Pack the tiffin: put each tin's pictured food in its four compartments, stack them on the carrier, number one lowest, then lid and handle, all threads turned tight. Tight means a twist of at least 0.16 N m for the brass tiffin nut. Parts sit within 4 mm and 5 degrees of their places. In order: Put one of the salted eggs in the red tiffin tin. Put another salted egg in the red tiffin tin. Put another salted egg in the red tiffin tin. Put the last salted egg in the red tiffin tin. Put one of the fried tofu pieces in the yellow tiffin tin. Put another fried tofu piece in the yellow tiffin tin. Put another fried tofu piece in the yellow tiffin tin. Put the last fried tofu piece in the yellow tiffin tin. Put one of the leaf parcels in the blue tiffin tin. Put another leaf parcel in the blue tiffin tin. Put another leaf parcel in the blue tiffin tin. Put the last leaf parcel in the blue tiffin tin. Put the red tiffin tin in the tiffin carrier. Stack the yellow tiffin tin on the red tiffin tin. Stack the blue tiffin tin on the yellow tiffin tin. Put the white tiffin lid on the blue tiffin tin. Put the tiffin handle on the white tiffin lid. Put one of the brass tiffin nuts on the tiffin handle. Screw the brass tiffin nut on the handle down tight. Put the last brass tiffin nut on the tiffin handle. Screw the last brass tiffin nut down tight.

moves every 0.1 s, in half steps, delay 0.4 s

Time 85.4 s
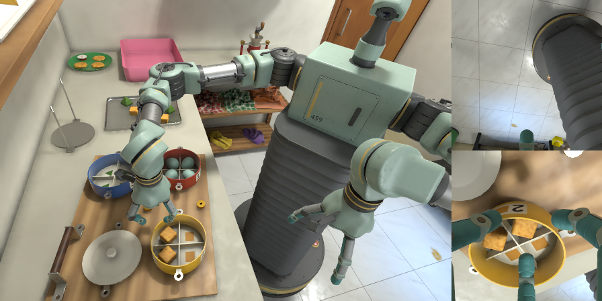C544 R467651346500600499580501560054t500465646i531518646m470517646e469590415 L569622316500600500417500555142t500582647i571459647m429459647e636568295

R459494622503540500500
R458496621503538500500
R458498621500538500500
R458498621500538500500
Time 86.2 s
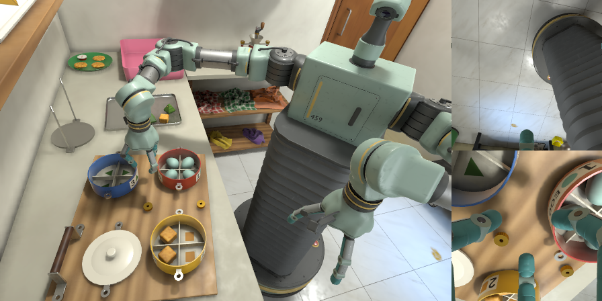C544 R451650391500600500599500515054t500465646i531518646m470517646e465589458 L569622316500600500417500555142t500582647i571459647m429459647e636568295

R458498621501540501500
R458498621501540501500
R459498622500538500500
R459500622500538500500
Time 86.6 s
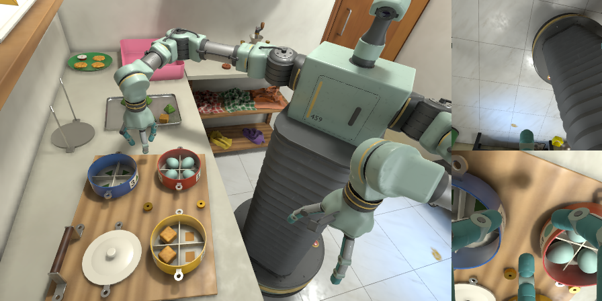C544 R443650413500600499600500490054t500465646i531518646m470517646e470587477 L569622316500600500417500555142t500582647i571459647m429459647e636568295

R459502622500538500500
R460504621500538500500
R459506619500538500500
R458506621500538500500
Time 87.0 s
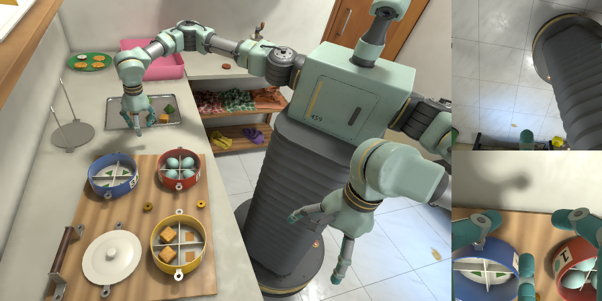C544 R435650435500600500594500466054t500465646i531518646m470517646e476584491 L569622316500600500417500555142t500582647i571459647m429459647e636568295

R458508621501540501500
R459506622501540501500
R460506621501538501500e504506507
R463506612500534500500
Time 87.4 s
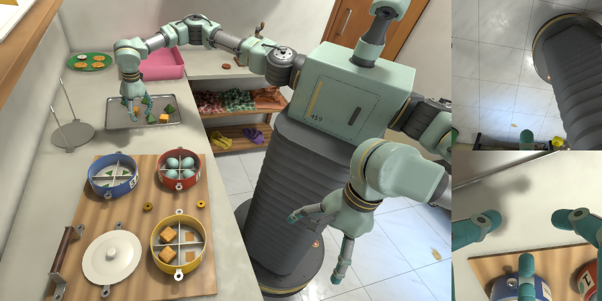C544 R427651457500600499583499444054t500465646i531518646m470517646e482581500 L569622316500600500417500555142t500582647i571459647m429459647e636568295

R468504597500530500500
R476502573501524501500
R483500549501516501500
R492498527501510501500
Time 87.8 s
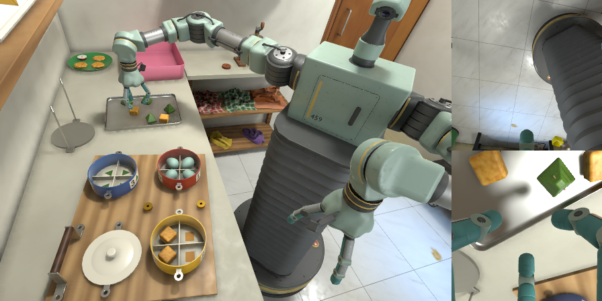C544 R419653480500600500567500426054t500465646i531518646m470517646e485580503 L569622316500600500417500555142t500582647i571459647m429459647e636568295

hold
hold
hold
hold
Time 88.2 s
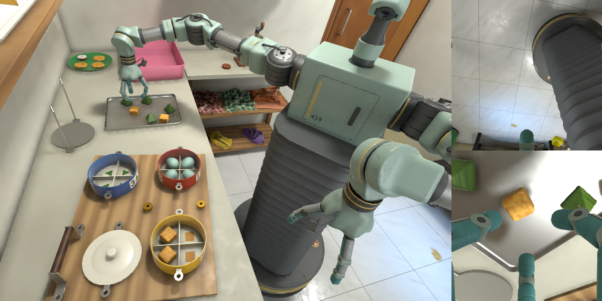C544 R415654492500600499556500417054t500465646i531518646m470517646e484581502 L569622316500600500417500555142t500582647i571459647m429459647e636568295

hold
R504496499
R506496497
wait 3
R504514502m499501500
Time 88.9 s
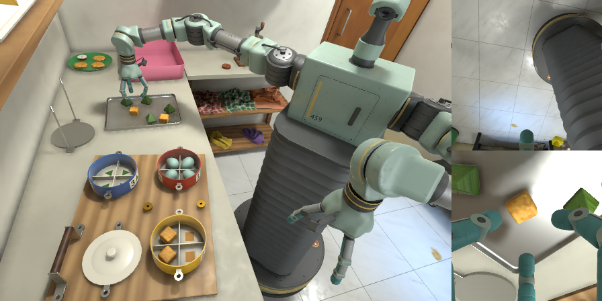C544 R414654493500600500555500416054t500465646i531518646m470517646e484582502 L569622316500600500417500555142t500582647i571459647m429459647e636568295

R506534500
R508560500
R508572500
R507570502
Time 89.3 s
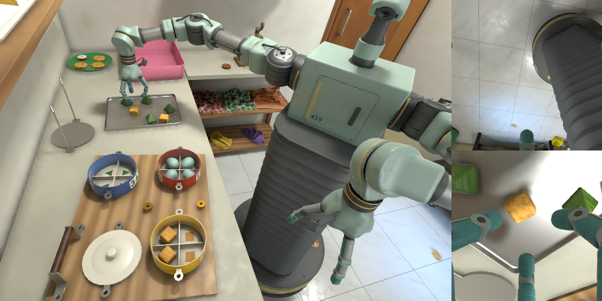C544 R415654493500600500555500416054t500465646i531518646m470517646e484581502 L569622316500600500417500555142t500582647i571459647m429459647e636568295

R506558500
R504538502
R504522499500500500500
hold
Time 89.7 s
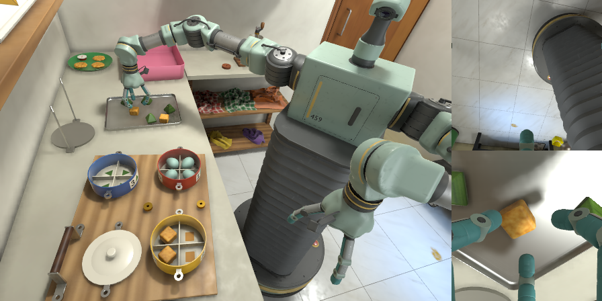C544 R416667493500600500555500416055t500465646i531518646m469517647e482584500 L569622316500600500417500555142t500582647i571459647m429459647e636568295

hold
hold
Rt500503501m502499501
hold
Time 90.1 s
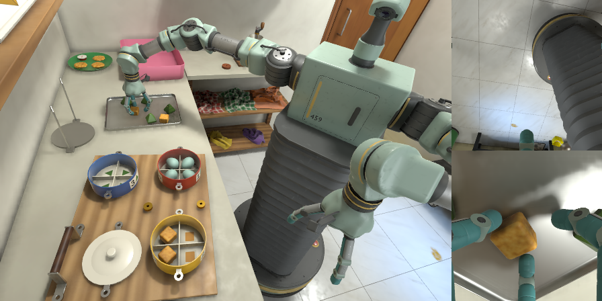C544 R416673493500600500555500416055t500465646i531518646m469518647e481585498 L569622316500600500417500555142t500582647i571459647m429459647e636568295

Rt500503500
Rt500505500m502499501
hold
Rt500503500m502499501
Rm503499500
Rm503498500
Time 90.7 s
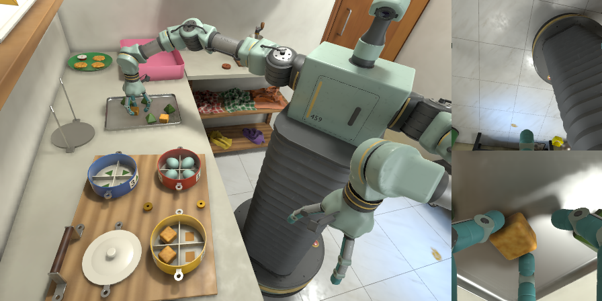C544 R416673493500600500555500416051t500468647i531518646m471517647e480585498 L569622316500600500417500555142t500582647i571459647m429459647e636568295

Rt500501499m503498499
Rt500502499m503497499
Rm503497499
Rt500503499
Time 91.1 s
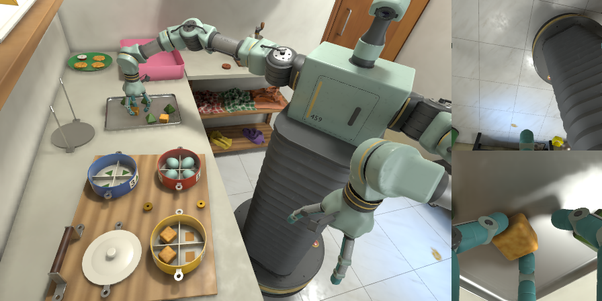C544 R416673493500600500555500416048t500471647i531518646m473516648e480585498 L569622316500600500417500555142t500582647i571459647m429459647e636568295

hold
hold
R503490500t500503500
R503478500
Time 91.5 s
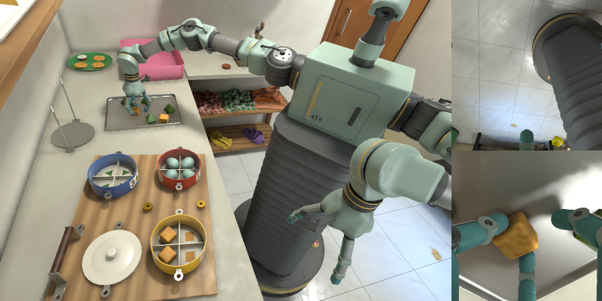C544 R416673493500600500555500416047t500471646i531518646m474515648e480585498 L569622316500600500417500555142t500582647i571459647m429459647e636568295

R503456500
R504434499
R510418488500498500500
R518414472500496500500e519486526
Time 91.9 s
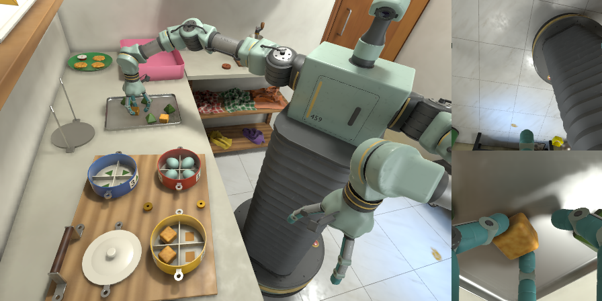C544 R416673493500600500555500416046t500472646i531518646m475515648e481585498 L569622316500600500417500555142t500582647i571459647m429459647e636568295

R531426448500492500500
R541444427500488500500
R553466405500484500500
R559480394500482500500
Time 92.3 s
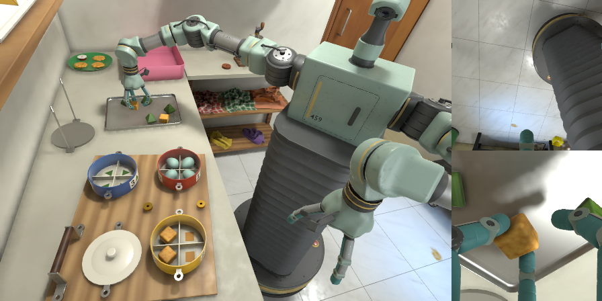C544 R416661491500600500555500417045t500473647i531518646m475515648e484582503 L569622316500600500417500555142t500582647i571459647m429459647e636568295

R563486387500480500500
R565486386499480499500
R565486386499480499500
R563488387499482499500
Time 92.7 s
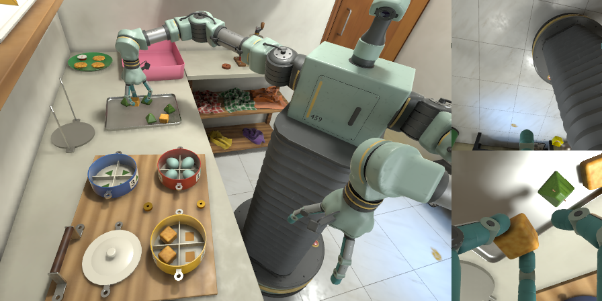C544 R422653480500600500560500420045t500473647i531518646m475515648e487580506 L569622316500600500417500555142t500582647i571459647m429459647e636568295

R565490386500482500500
R565492386500482500500
R565494386500480500500
R563494387499480499500
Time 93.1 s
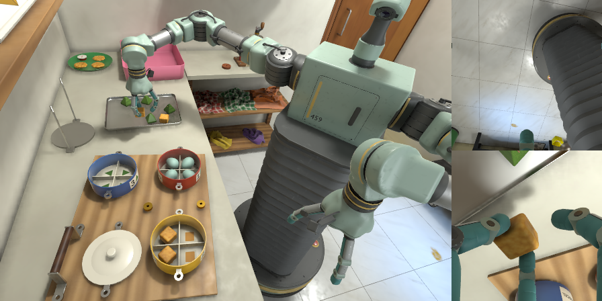C544 R435650457500600500571500429045t500473647i531518646m475515648e485579504 L569622316500600500417500555142t500582647i571459647m429459647e636568295

R563494387499482499500
R563496387499482499500
R565496386500482500500e454526414
R565496386500480500500e456522404
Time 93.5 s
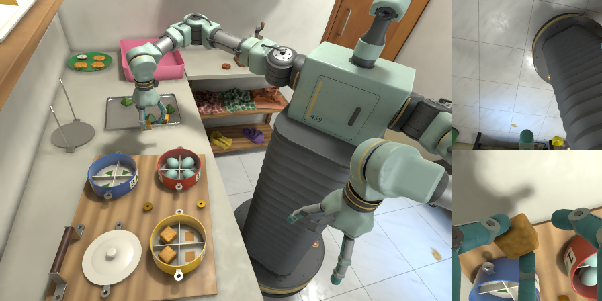C544 R446650436500600501579501438045t500473647i531518646m475515648e479582495 L569622316500600500417500555142t500582647i571459647m429459647e636568295

R564494384500480500500e459516396
R563496387499480499500e464518390
R563496387499482499500
R563498387497482500500
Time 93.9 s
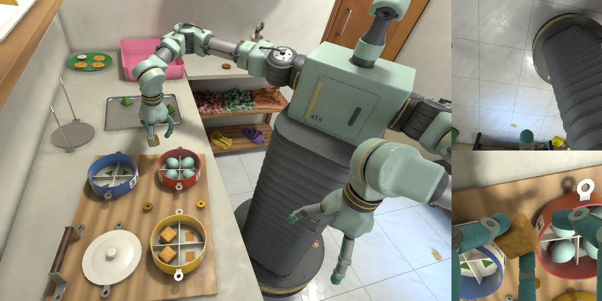C544 R455649417500600500585500447045t500473647i531518646m475515648e473586485 L569622316500600500417500555142t500582647i571459647m429459647e636568295

R565500386499482501500
R563502387499482501500
R565504386500480500500
R563504387500480500500
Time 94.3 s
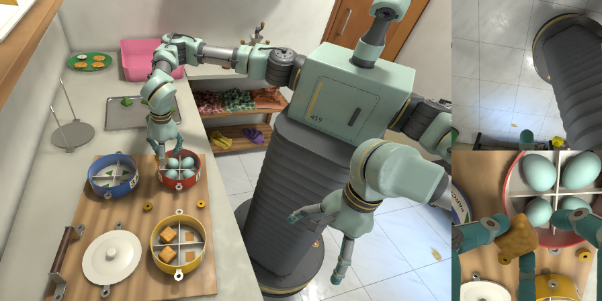C544 R468649394501600500591500459045t500473647i531518646m475515648e465590461 L569622316500600500417500555142t500582647i571459647m429459647e636568295

R565504386500480500500
R563504390499482501500
R559504397497484500500
R552504409497486500500
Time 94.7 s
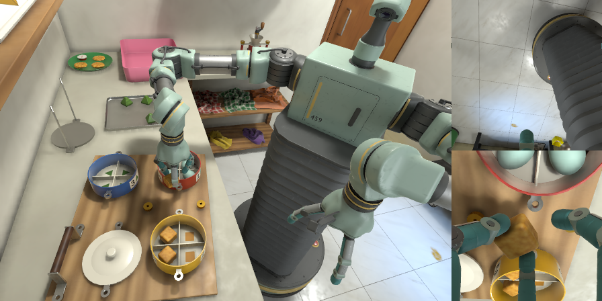C544 R479650372500600500595500470045t500473647i531518646m475515648e464593438 L569622316500600500417500555142t500582647i571459647m429459647e636568295

R540502432500488500500
R528502454500492500500
R516500476
hold
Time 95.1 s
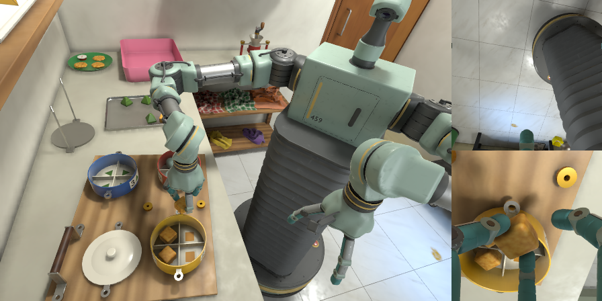C544 R490651352500600500598500481045t500473647i531518646m475515648e468594417 L569622316500600500417500555142t500582647i571459647m429459647e636568295

hold
R500496503
hold
hold
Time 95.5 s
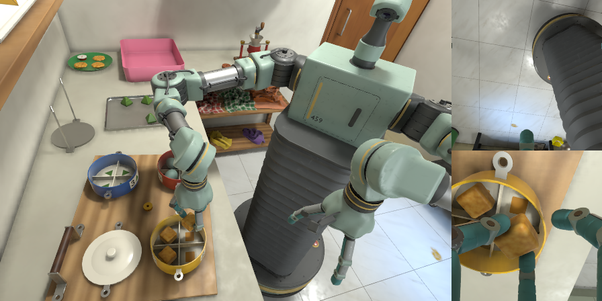C544 R494652344500600500599500485045t500473647i531518646m475515648e471595410 L569622316500600500417500555142t500582647i571459647m429459647e636568295

hold
hold
R500498503
hold
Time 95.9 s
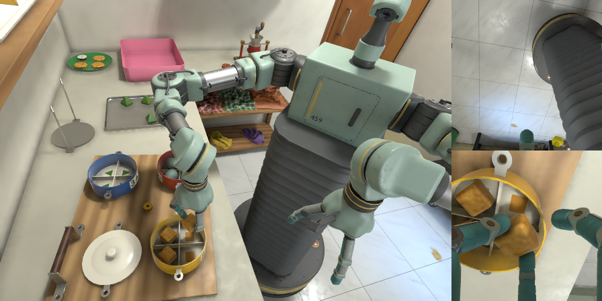C544 R494652344500600500599500485045t500473647i531518646m475515648e471595411 L569622316500600500417500555142t500582647i571459647m429459647e636568295

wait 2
R501510501500496500500
R500526503501494501500
R498550504500494503500
R501566504
R501566504
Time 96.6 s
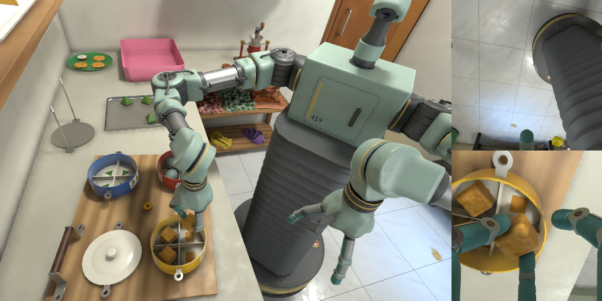C544 R494652344500600500599500485045t500473647i531518646m475515648e471595411 L569622316500600500417500555142t500582647i571459647m429459647e636568295

R501554501
R501534501
R501520501
R501508501
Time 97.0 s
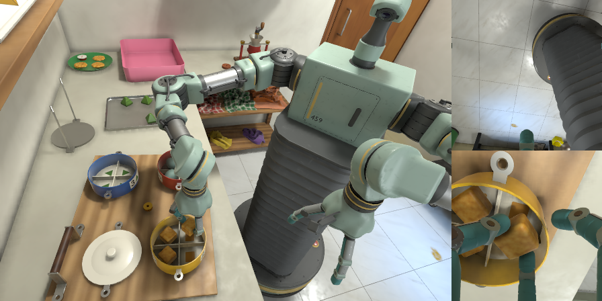C544 R494660344499600500599501488045t500473647i531518646m475515648e471599411 L569622316500600500417500555142t500582647i571459647m429459647e636568295

hold
hold
hold
Rt500497499m498501500
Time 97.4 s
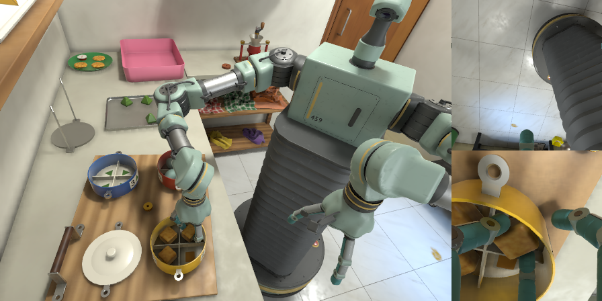C544 R494668344499600500599501488045t500473647i531518646m475515648e472604411 L569622316500600500417500555142t500582647i571459647m429459647e636568295

Rt500498499
Rt500498499
Rt500496500m498501500
Rt500495501m498501500
Rm498501499
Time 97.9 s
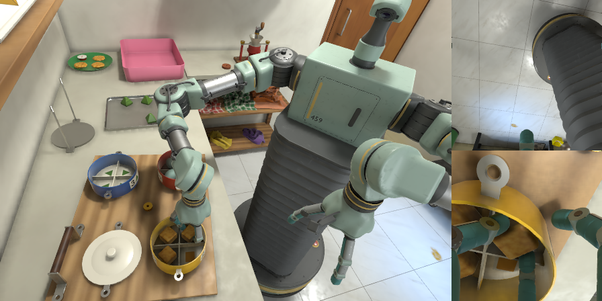C544 R493669344499600500599501488047t500471646i531518646m474516648e472604411 L569622316500600500417500555142t500582647i571459647m429459647e636568295

Rm498501499
Rt500498500
Rt500497501
Rt500498500
